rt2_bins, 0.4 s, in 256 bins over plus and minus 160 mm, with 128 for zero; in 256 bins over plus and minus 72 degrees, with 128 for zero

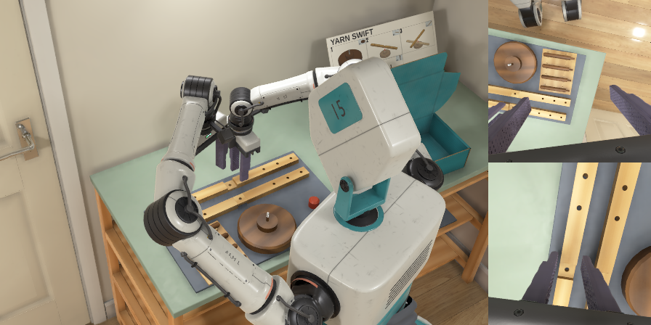R 553 -217 810, 0 0 -100, -95 31 0, 38. L 435 73 1088, 0 0 -100, 0 100 0, 128. Base. Camera -338 911 2284, 43 -56 -71, -77 -63 3

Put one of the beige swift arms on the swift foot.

0 128 128 125 128 128 125 179 128 128 128 128 128 128 0 128 128 128
